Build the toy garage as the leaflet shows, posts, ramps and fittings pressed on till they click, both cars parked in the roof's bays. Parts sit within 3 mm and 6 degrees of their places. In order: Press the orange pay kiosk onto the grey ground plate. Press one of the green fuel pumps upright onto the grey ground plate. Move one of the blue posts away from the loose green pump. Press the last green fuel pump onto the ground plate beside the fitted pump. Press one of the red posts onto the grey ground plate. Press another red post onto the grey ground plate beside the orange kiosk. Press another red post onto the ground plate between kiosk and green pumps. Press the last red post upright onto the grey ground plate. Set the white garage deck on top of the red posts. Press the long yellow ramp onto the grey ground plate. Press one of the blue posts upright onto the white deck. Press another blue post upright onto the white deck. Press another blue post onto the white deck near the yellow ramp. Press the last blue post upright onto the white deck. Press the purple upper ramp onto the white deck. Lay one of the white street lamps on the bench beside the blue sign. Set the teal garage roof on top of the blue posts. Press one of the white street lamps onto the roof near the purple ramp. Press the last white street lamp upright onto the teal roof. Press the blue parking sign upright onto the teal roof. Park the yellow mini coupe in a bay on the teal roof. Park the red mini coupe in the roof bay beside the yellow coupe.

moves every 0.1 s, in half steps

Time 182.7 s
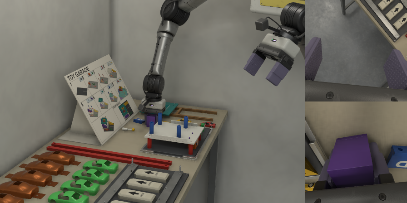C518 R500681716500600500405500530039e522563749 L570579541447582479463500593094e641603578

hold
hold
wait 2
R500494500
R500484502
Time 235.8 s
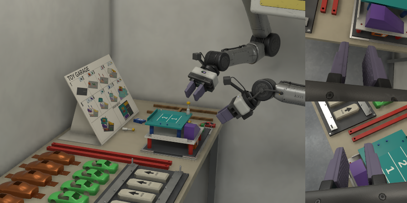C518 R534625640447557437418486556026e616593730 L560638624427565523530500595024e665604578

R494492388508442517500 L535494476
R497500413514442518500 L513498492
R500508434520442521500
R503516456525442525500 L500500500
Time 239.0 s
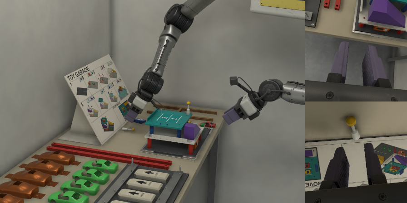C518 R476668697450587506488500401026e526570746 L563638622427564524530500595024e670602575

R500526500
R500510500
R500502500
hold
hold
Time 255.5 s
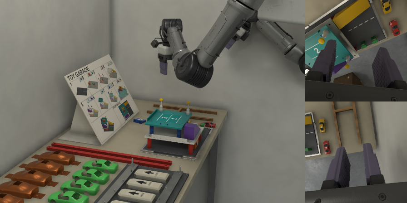C518 R580601756446582518532500595023e666609720 L517620704501600501585499552056e534597627

R500524500e500526500 Le493522507
R500528500e500530500 Le493524507
R500532500e500534500 Le481522506
R500536500e500538500 Le462514499
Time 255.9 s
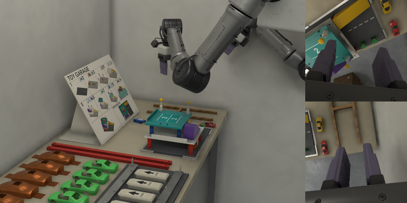C518 R580609756446582518532500595023e666615720 L517620704501600500585499552056e532602629

R500538500e500540500 Le450506496
R500540500e500540500 Le448502496
R500542500e502540500 Le450502498
R500544500e502540500 Le454502498
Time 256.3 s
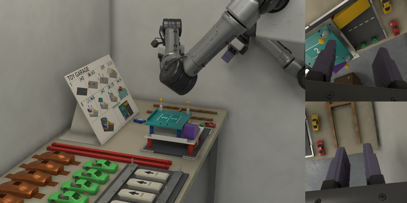C518 R580618756446582518532500595023e667624720 L517620704500600500585500552056e521603628

R500544500e502540498 Le458502501
R500542500e500540498 Le462502501
R500542500e500540500 Le463502504
R500540500e500542500 Le467504504
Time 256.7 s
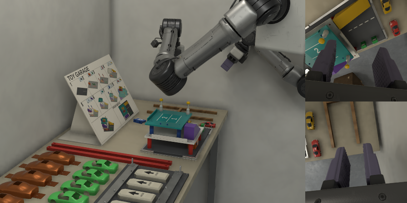C518 R580626756446582518532500595023e667633719 L517620704500600500585500552056e512603628

R500536500e498542502 Le471506504
R500534500e496542503 Le475508507
R500532500e498536502 Le477506505
R500526500e498528502 Le481504504
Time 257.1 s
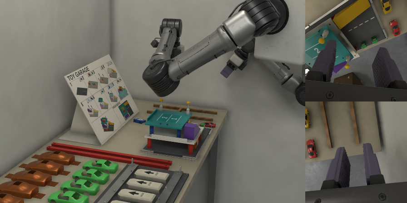C518 R580635756446582518532500595023e666642720 L517620704500600500585499552056e507605629

R500522500e500522500 Le486502502
R500520500e500518500 L500502500e490502503
R500516500e500514500 Le494502501
R500510500e500508500
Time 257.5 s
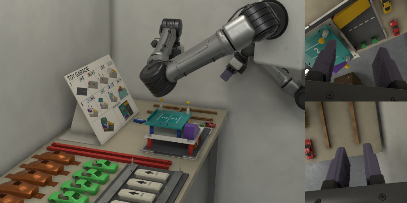C518 R580638756446582518532500595023e666646720 L517620704500600500585499552056e504605629

hold
hold
hold
L496510503500492500500e494492497
L491518509502482500500e487482492
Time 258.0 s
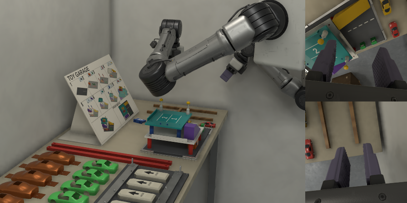C518 R580639756446582518532500595023e666647720 L517621705500600501583499556056e504605629

L480532514502466502500e483474490
L471546519501450504500e481468492
L465558526503436504500e484474498
L460566527505428505500e501502506
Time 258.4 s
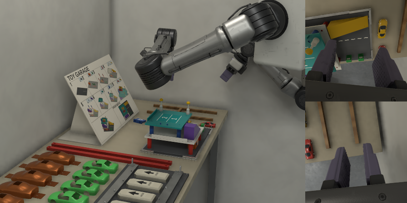C518 R580639756446582518532500595023e666647720 L511630709498600502560500580056e500599628

L460570529503424506500e518528516
L460572529503424506500e525536523
L460570529501424506500
L458568527499424508500
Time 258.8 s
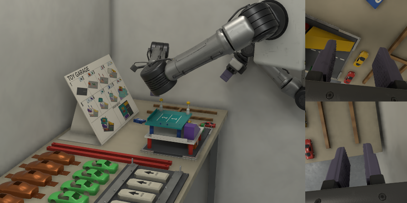C518 R580639755446582518532500595023e666647720 L501647716492600499499501600056e505605633

L460570529499424508500
L460570529499424508500
L460572527499424508500
L462568528497424506500e535512561
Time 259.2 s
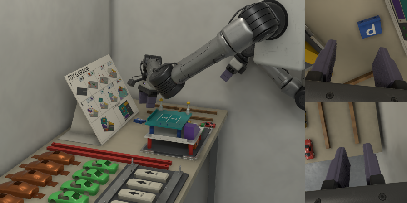C518 R580639756446582518532500595023e666647720 L492663722489599492444500583056e512611644

L467562524497432506500e536508565
L471552521498444504500
L482538514498460502500
L491522509498476502500
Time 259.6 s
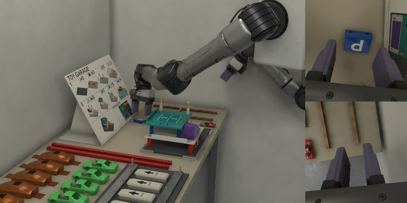C518 R580639756446582518532500595023e666647720 L486673726491599486417500556056e519611656

L496510503500488502500
hold
hold
hold
L502500502
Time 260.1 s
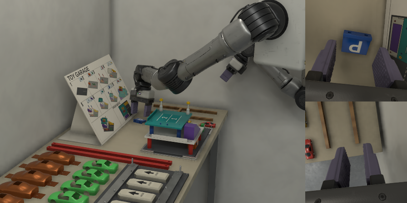C518 R580639756446582518532500595023e666647720 L486674726491599486415500553056e520611658

hold
L500504500
L500512500
L502522502498502500500
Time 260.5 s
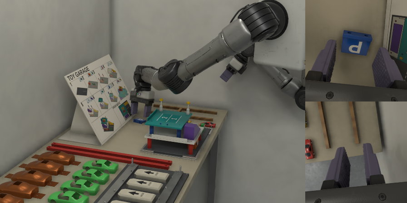C518 R580639756446582518532500595023e666647720 L486675726491599486415500553056e520611659

L502528502
L502526502
L500518500
L500510500
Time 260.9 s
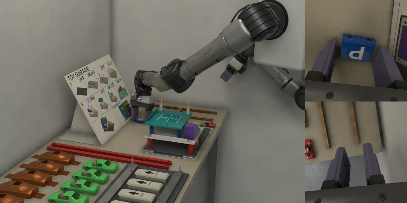C518 R580639756446582518532500595023e666647720 L487680726491598485416500554056e523611662

hold
hold
L500500498500500500460
L500500498500500500460
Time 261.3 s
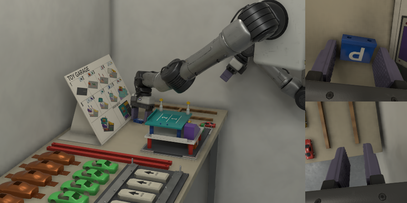C518 R580639756446582518532500595023e666647720 L486681726491598485416500554056e523612662

L498500500500500500460
hold
L500500500500500500460
L502500500500500500460
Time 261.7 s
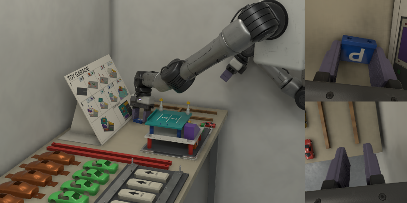C518 R580639756446582518532500595023e666647720 L486681726491598485416500554044e523611662

L500500500500500500490
L500500500500500500490
L500500500500500500490
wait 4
R498492498 L500490500
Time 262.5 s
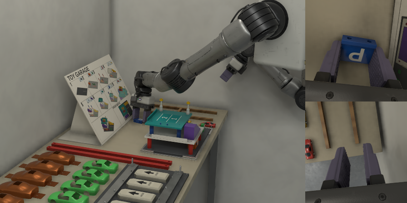C518 R580639756446582518532500595023e666647720 L486680726491598485416500554043e523612662

R495486493500498500500 L500478500
R485482476500492502500 L498460500
R471480456501484504500 L500444500
R456482430501476506500 L500428500
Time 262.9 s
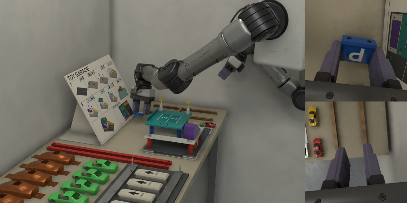C518 R575634748443581514523500597023e663647720 L487670726490598485416500554043e520611658

R445486410501468508500 L498418500
R438492400501464508500 L498412500e472478484
R434496395501464508500 L500414500500500498500e471476486
R435498391499464510500 L500416496e477480487
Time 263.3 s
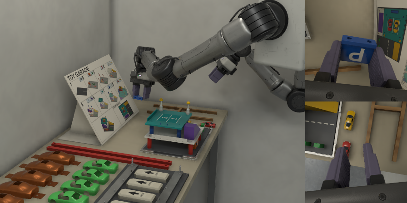C518 R561633726436577499497499600023e655648717 L486651726491599486416500554043e514607655

R435498391497462510500 L503420490504498497500e480486481
R437496391497462510500 L511436473515496490500e480502451
R435496391497462510500e451496476 L516450452526496483500
R435498389497462510500e447496475 L524466422537494476500
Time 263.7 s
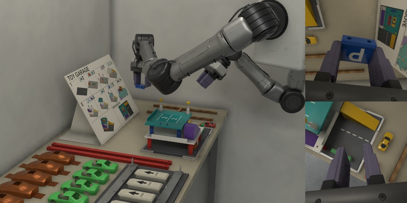C518 R547632703434572479469500595023e645647712 L489637718500600500415500552043e510608644

R437498389497462510500e442494477 L532476405548492472500
R439498392495462509500e440490478 L535482396554490468500
R439498394493464507500e440486480 L535482394556490469500
R444504402495466507500e446486481 L534482391558490469500
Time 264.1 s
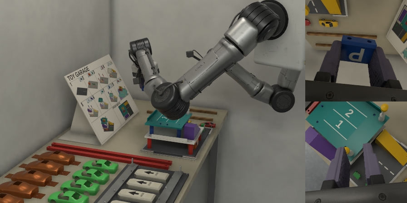C518 R535632682438568461447500585023e632645707 L495633699518592535411499546043e514620611

R452514417495470507500 L534480391558490469500
R467532441496480503500 L536480392560490471500
R480548463498488502500e493498511 L534478391560490473500e613526371
R490556483498494502500e504502531 L532476389562490473500e628528395
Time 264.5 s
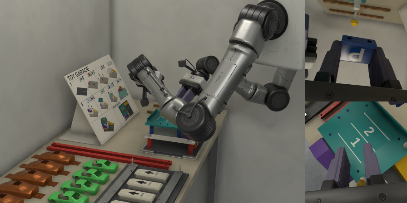C518 R526640667443564449433500574023e625643706 L504627672532558575408500539043e534626579

R498554498e513504526 L530476391562490475500e637526420
R502542502 L527484397557490479500e633526448
R500526500500500500500 L524494404553490480500
R500512502 L517514426540492485500
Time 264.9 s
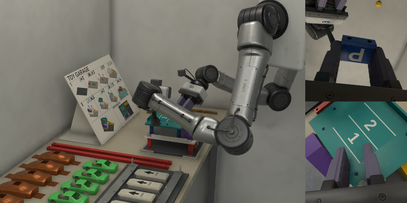C518 R526647667443564448433500574023e628644709 L509624652532522592406500533043e561631567

L510536451528494489500
L503558474515496494500
L501570490
L500568498502500500500
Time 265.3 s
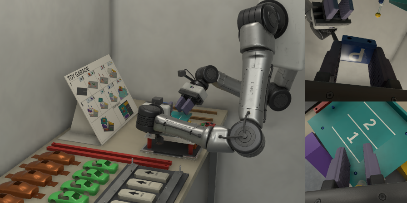C518 R526647667443564448433500574023e628644709 L510635645530508595405500530043e571634568

L500560500
L500542502
L500524500498500500500
L500512500
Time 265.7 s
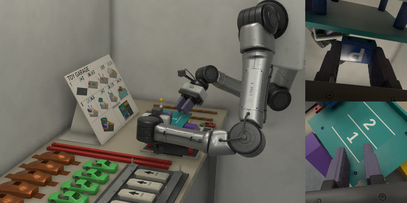C518 R526647667443564448433500574023e628644709 L510645645531508595405500531043e572636571

hold
hold
hold
R500504500 L500502498
R500508500 L502504498500498500500
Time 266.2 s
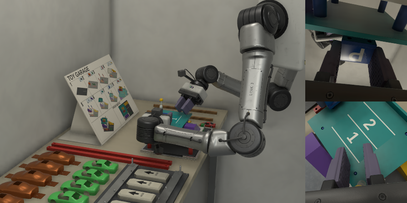C518 R526648667443564448433500574023e628644709 L510645645531508595405500531043e572636571

R500510500 L502506500
R500510500 L500506500
R500508500 L498506500
R498506500 L500506500
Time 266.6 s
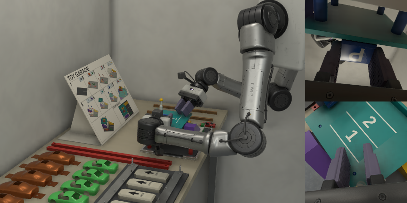C518 R526650667443564448433500574023e629644709 L510646645530508595405500530043e572636571

R498506500 L502510500
R500508500 L500512500
L500514500498500500500
L502516502
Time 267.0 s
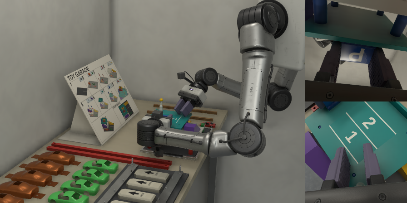C518 R526650667443564448433500574023e629644709 L510647645530507595405500530043e572636571

L502516502
hold
R502506500 L502508500
R504504500 L502502500
hold
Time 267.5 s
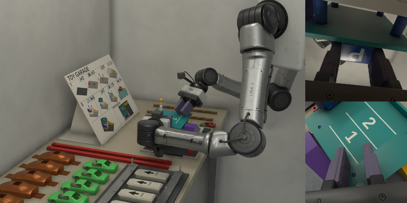C518 R526650667443564448433500574023e628645709 L510647645530507595405500530043e572636571

R502502500 L500502500
hold
hold
L500500500500500500510
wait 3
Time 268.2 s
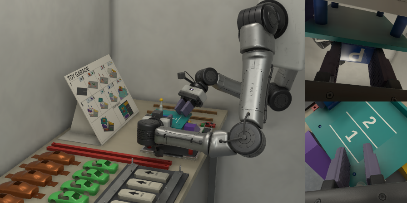C518 R526650667443564448433500574023e628644709 L510647645530508595405500530044e572636571

hold
hold
hold
hold
R500494500 L497500492
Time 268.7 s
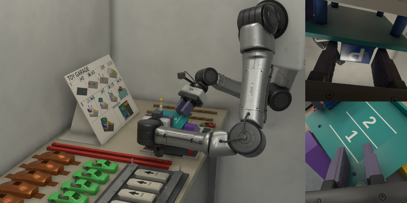C518 R526650667443564448433500574023e628644709 L510647645530508595405500530053e572636571

R500482500 L494498481e502498496
R500462500 L492488469
R500444500 L489476462
R498428500 L488458466
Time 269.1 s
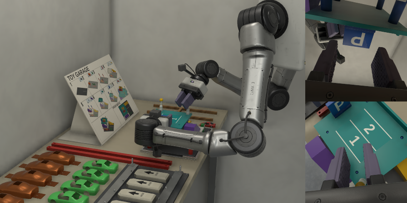C518 R526640667443564448433500574023e626644709 L508644638530508595405500530053e572634568

R498420500 L493444477498502502527
R502418502e459484519 L502442498493512505500
R507428507500504498500e464484528 L508452515487522510500
R516458520502510498500 L514468534481534520500
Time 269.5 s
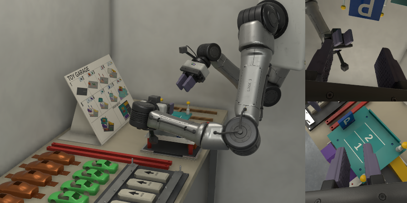C518 R527625668443565449434500575023e618641713 L509633638538515592408498538064e566630563

R530490534502516496500 L521486543476546527500
R546526550503524494500 L524500547474554533500
R557554563505532495500 L522504549477556539500e408480525
R564570570505536493500 L520504549481554542500e415486536
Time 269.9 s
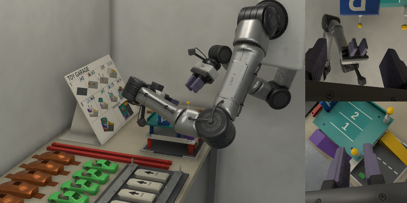C518 R538631680436568464451500587023e630644715 L514632649563546563436485575080e547625565

R568574573503536490500 L520504551487552543500e413474532
R568574573503536492500 L516504550491552543500e415468532
R568574573503538492500 L514502550497552544500e421466539
R567576575503538490500 L515502554499552542500e425470549
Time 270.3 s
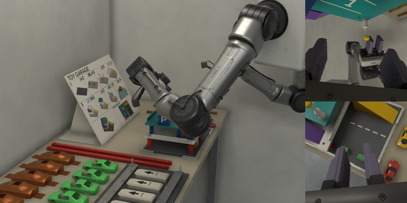C518 R553647696434573484478501597023e654648716 L518633661563570534477475594080e529619573

R568576573503536490500 L517500557500554536500e424468559
R568576573503536490500 L517498561500560530500e420464573
R570574573501538490500 L518498563499562526500e423462587
R570574573499538490500 L518500565499564524500e431460598
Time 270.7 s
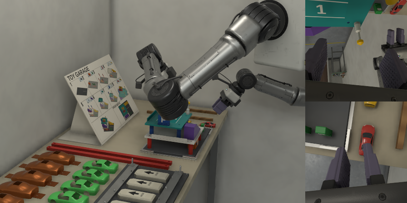C518 R568664712437578503506500600023e675646714 L522632674554584506527476593080e512611589

R570574571499536492500 L518500567499566524500e439456605
R561564564499532492500 L518498569501566524500e446450608
R552554553499528492500 L515498570505568525500e452444607
R536536537500520496500 L513498570509568523500e461438602
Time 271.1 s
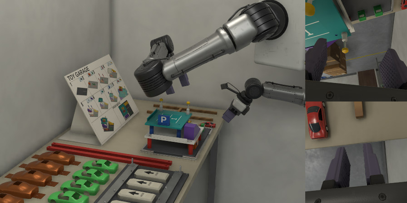C518 R581677725444581516528500596023e687642711 L525632689534593485573484566080e500600613

R522524521500512498500 L515498570511568522500e472438599
R509510509 L515496572514568520500e486456593
L515496574516568518500e502476585
L517496575520570515500e509486576
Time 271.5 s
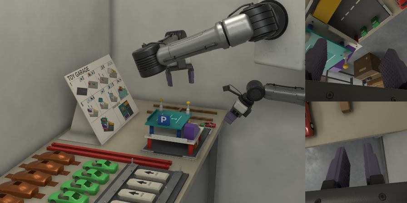C518 R583679727445582518532500595023e689641710 L529631705511598483598492519080e497591634

L519498575523570511500e510488564
L517504571521566509500
R500500500 L514510564519558506500
L512528550516544504500
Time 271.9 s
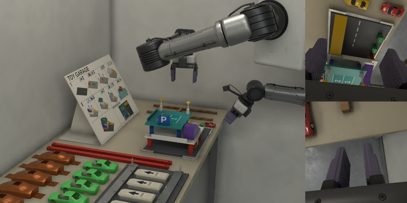C518 R583679727445582518532500595023e689642710 L532633720500600496596499471080e499589646

L508546531512528501500
L506564515506514501500
L501574504
L500580500e521546493
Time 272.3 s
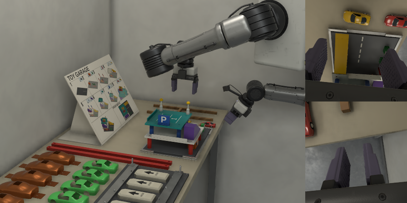C518 R583679727445582518532500595023e689642710 L533646723500600500593500462080e503594648

L500580498
L502580498
L500578500
L498570500
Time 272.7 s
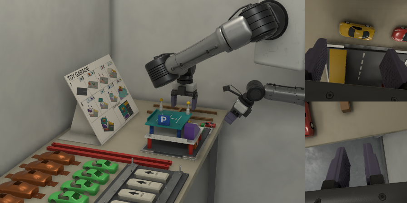C518 R583679727445582518532500595023e689641710 L533665723500600500593500462080e508603647

L500558500
L502542500
L500526500
hold
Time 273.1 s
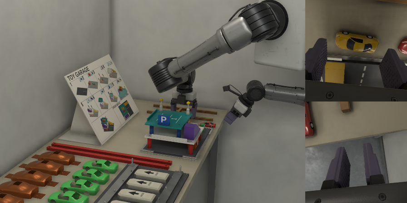C518 R583679727445582518532500595023e689641710 L533673723500600500593500462080e511608647

hold
L500500500
hold
L500502500
L500508500
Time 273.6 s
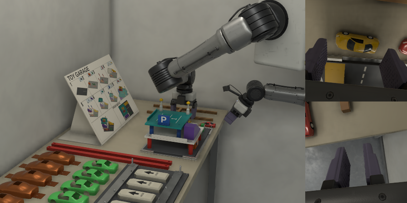C518 R583679727445582518532500595023e689641710 L533674723500600500593500462080e511608647

L500518500
L502528500
L502534500
L500526502
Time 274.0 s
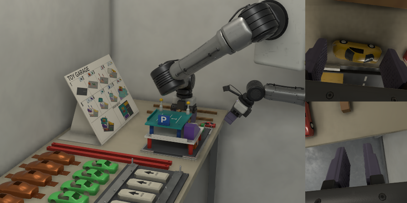C518 R583679727445582518532500595023e689642710 L533679723500600500593500462080e513610648

L500516500
hold
L500502500500500498500
L498500500500500498483
